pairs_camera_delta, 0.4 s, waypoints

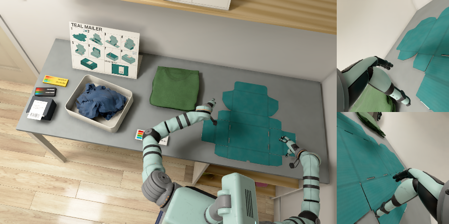R 652 201 1536, -10 26 96, -26 -94 22, 81, tips 13 -10 103, 18 89 104, 3 90 105. L 238 -12 1561, 2 32 95, -50 83 -27, 81, tips 13 11 103, 18 -88 105, 4 -90 105. Base. Camera 1496, 5 -43 -90

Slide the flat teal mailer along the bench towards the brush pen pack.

R: position x=+0 y=+0 z=+0 thumb thumb_x=+0 thumb_y=+0 thumb_z=+0 | L: position x=+76 y=-18 z=+37 rotation rx=+2.0 ry=+3.1 rz=+3.3 thumb thumb_x=+0 thumb_y=+1 thumb_z=+0 index index_x=+0 index_y=-1 index_z=+0 middle middle_x=+0 middle_y=+0 middle_z=+0 | base forward=+0 left=+0 turn_left=+0.0
